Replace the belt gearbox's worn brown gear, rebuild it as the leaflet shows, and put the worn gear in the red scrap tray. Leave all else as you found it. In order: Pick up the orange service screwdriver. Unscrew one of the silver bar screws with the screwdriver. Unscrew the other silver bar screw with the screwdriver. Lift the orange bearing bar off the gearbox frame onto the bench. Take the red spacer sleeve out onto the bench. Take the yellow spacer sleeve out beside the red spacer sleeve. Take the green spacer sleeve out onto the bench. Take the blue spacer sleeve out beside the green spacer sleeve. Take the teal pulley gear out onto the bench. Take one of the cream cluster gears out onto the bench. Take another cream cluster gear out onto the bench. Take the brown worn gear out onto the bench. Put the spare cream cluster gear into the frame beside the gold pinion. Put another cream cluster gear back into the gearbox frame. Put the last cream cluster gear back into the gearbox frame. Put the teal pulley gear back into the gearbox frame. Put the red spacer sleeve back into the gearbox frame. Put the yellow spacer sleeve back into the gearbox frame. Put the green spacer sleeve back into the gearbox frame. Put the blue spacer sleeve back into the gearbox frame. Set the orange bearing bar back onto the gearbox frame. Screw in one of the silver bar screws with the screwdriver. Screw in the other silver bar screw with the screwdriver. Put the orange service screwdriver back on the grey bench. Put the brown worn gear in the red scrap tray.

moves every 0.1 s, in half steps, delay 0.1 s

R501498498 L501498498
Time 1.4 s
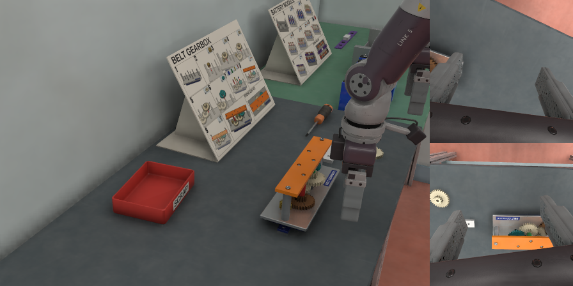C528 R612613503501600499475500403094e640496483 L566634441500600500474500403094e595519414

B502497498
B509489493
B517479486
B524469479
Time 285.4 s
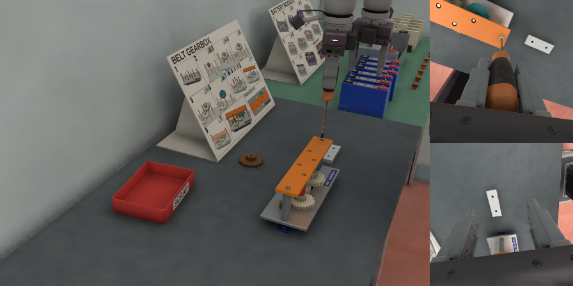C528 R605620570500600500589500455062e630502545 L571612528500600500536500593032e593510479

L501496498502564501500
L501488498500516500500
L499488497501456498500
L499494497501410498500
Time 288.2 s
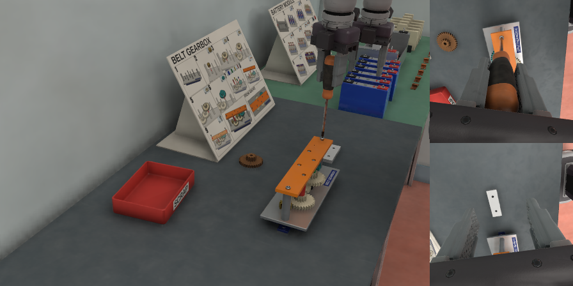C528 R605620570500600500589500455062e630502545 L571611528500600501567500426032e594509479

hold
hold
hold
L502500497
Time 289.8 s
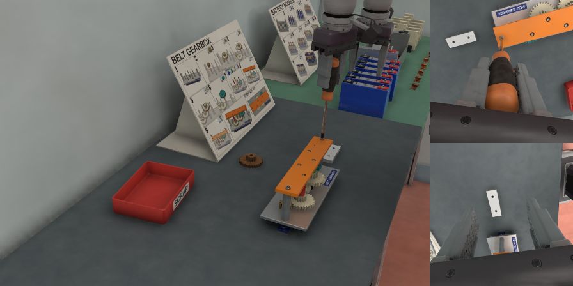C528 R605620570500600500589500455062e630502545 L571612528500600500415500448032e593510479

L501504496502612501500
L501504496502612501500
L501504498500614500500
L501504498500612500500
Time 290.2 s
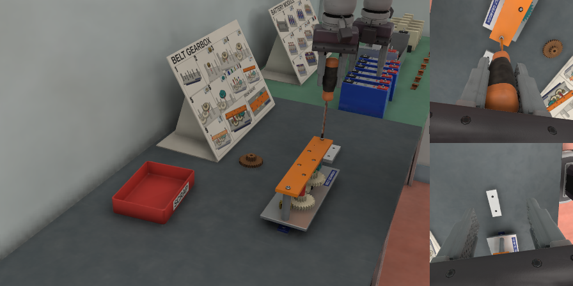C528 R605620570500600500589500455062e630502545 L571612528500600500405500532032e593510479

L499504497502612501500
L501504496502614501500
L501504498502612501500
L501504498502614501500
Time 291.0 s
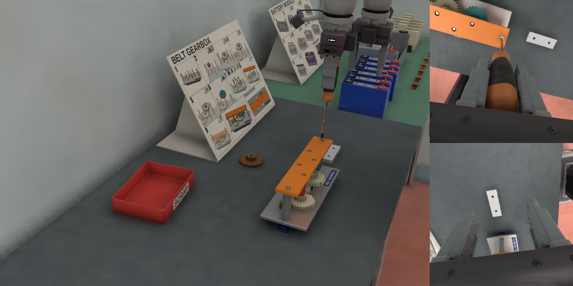C528 R605620570500600500589500455062e630502545 L571612528500600500546500589032e593510479

L499496497500564500500
L499488497500514500500
L501488498500456500500
L502494497500410500500
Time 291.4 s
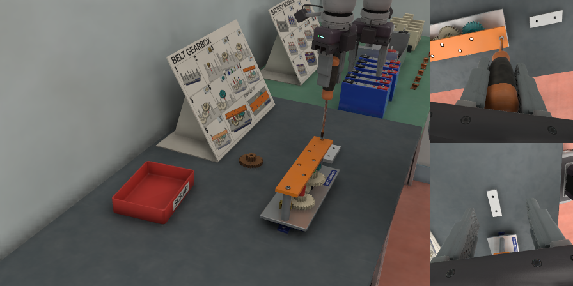C528 R605620570500600500589500455062e630502545 L571611528500600500572500570032e594510479

L502496497500392500500
L502498497500390500500
L499498497500390500500
L499498497500390500500
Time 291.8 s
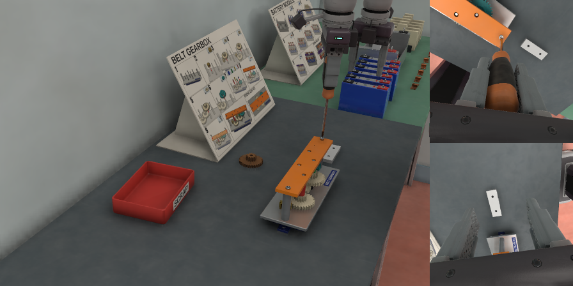C528 R605620570500600500589500455062e630502545 L571611528500600500498500600032e594510479

L502498497500388500500
L502498497500388500500
L502498497500390500500
L501498498500390500500
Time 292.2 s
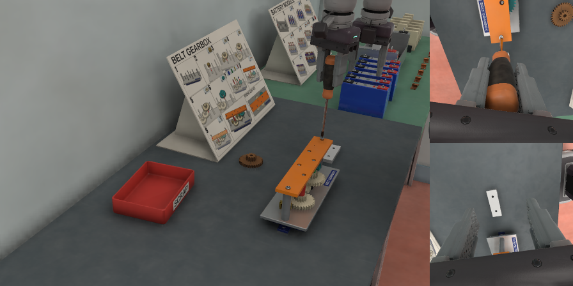C528 R605620570500600500589500455062e630502545 L571611528500600500422500563032e594509479

L499498497500388500500
L499498497500388500500
L502498497500388500500
L502498497501390498500
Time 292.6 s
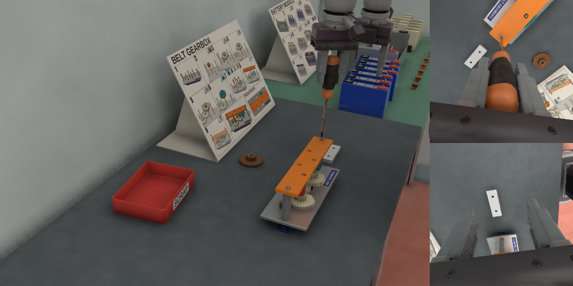C528 R605620570500600500589500455062e630502545 L571611528500600500402500482032e594509479

L502498497501388498500
L499498497500388500500
L499498497500390500500
L502498497500390500500
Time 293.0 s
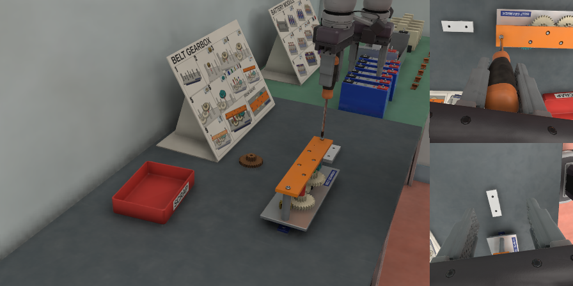C528 R605620570500600500589500455062e630502545 L571611528500600500450500413032e594510479

L502498497500388500500
L502498497500388500500
L501498498500388500500
L499500497500396500500
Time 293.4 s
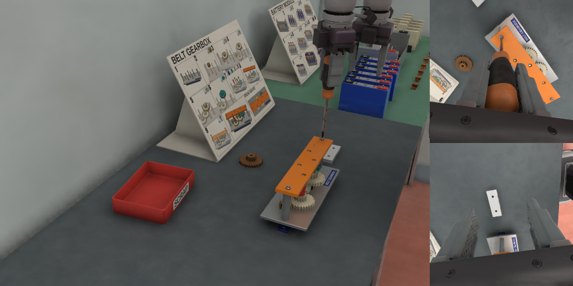C528 R605620570500600500589500455062e630502545 L571611528500600500534500406032e594510479

L501500496502436501500
L502498497502478501500
hold
hold
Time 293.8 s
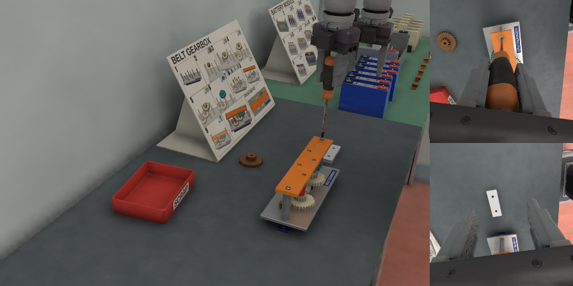C528 R605620570500600500589500455062e630502545 L571611528500600500568500426032e594510479

L499500497
L499502497
L499506497
L502508497500508500500
L501506498500548500500
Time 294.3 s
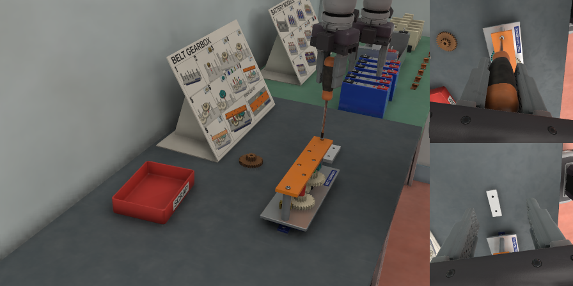C528 R605620570500600500589500455062e630502545 L571612528500600500568500426032e593510479

L502504497500590500500
L501504496500608500500
L499504497500612500500
L499504497500612500500
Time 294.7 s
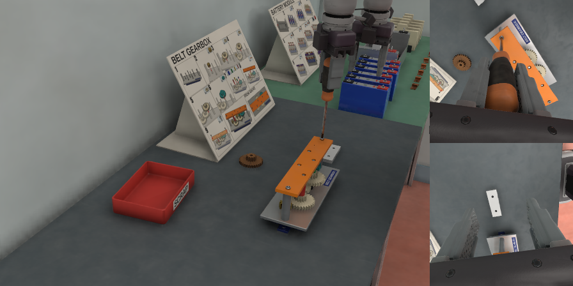C528 R605620570500600500589500455062e630502545 L571612528500600500517500401032e593510479

L501504496500614500500
L501504496500614500500
L501504496500612500500
L502504497500614500500
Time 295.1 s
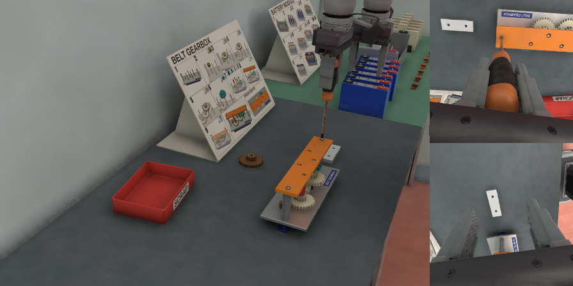C528 R605620570500600500589500455062e630502545 L571612528500600500436501423032e593510479

L502504497499614502500
L499504497500614500500
L499504497500614500500
L501504496502612501500
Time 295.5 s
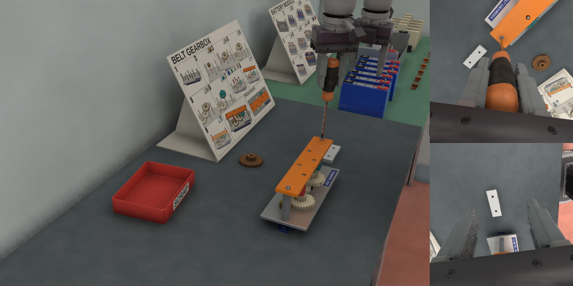C528 R605620570500600500589500455062e630502545 L571612528501600500400501500032e593510479

L501504496502612501500
L501504498501614503500
L501504498501612503500
L499504497500612500500
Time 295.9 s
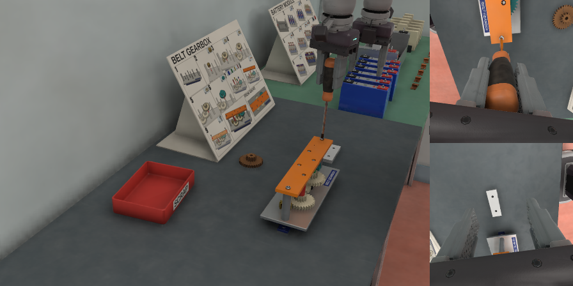C528 R605620570500600500589500455062e630502545 L571612528501600500435500576032e593510479

L499504497500614500500
L499504497502614501500
L501504496502614501500
L499504497502614501500
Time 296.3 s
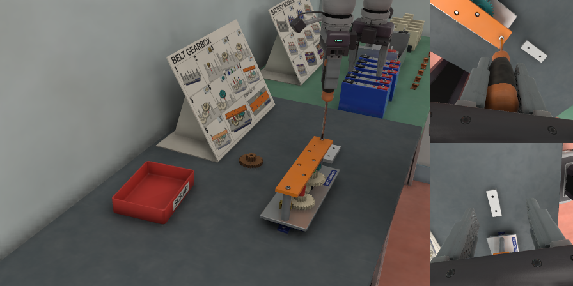C528 R605620570500600500589500455062e630502545 L571612528501600500515500599032e593511480

L501502498502604501500
L501496498502564501500
L499488497500514500500
L499488497500458500500
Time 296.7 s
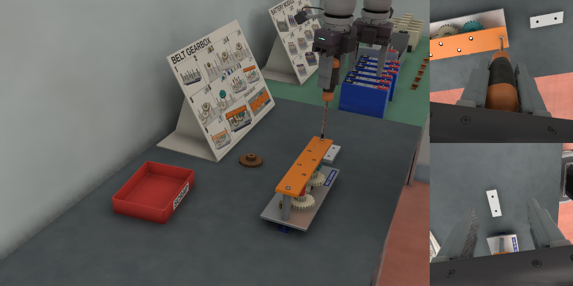C528 R605620570500600500589500455062e630502545 L571612528500600500576500565032e593510479

L502494497502410501500
L502498497500392500500
L502498497500390500500
L501498498500388500500
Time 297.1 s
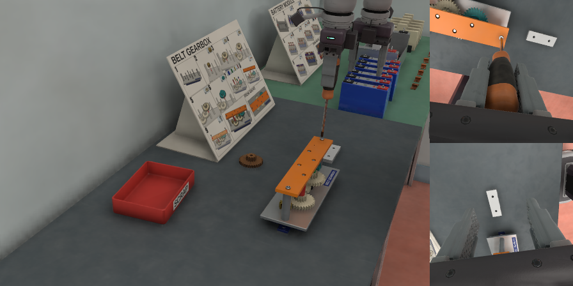C528 R605620570500600500589500455062e630502545 L571611528500600500530500595032e594510479

L501498498500390500500
L499498497500388500500
L501498496500388500500
L502498497498388499500
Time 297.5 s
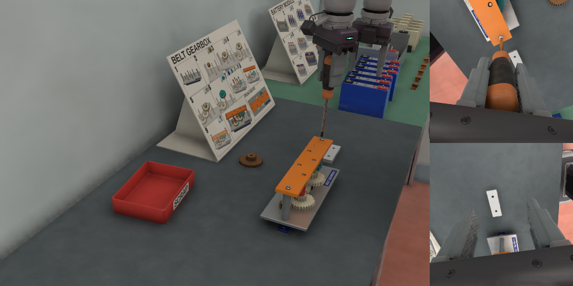C528 R605620570500600500589500455062e630502545 L571611528500600500447500585032e594510479

L502498497498388499500
L501498498500388500500
L499498497500388500500
L501498496500388500500
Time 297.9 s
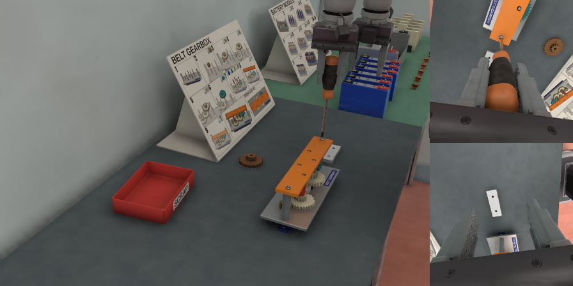C528 R605620570500600500589500455062e630502545 L571611528500600500401500514032e594510479

L502498497500390500500
L502498497500388500500
L502498497500388500500
L501498498500388500500
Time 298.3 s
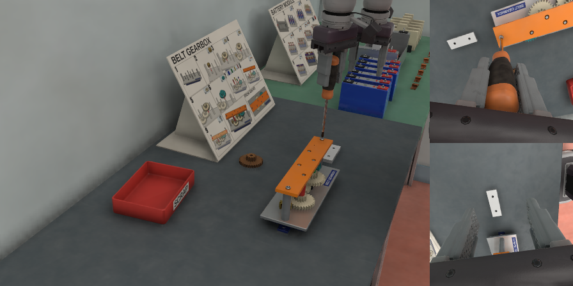C528 R605620570500600500589500455062e630502545 L571611528500600500425500434032e594510479

L501498498500388500500
L501498496500388500500
L501498496500388500500
L501498498500390500500
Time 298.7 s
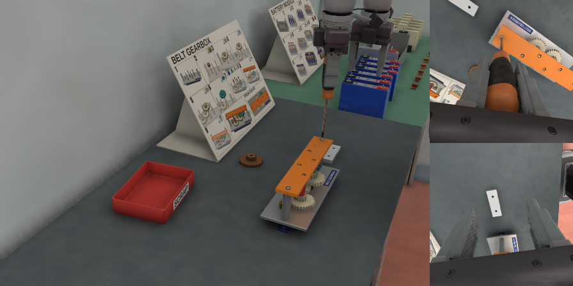C528 R605620570500600500589500455062e630502545 L571611528501600500502500400032e594510479

L501500498500396500500
L501500496501436503500
L501498496
L502496497500498500500
